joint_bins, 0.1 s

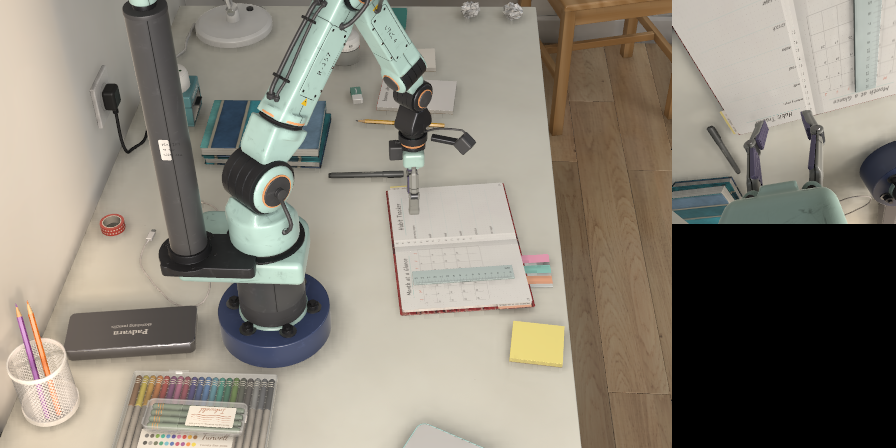R joints 42 34 3 125 2 21 44, 237 -201 73, 0 0 -100, -100 -10 0, 44. Camera -1099 -250 1161, 75 10 -65, 9 -99 -5

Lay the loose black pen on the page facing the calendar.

120 133 135 118 133 134 140 122
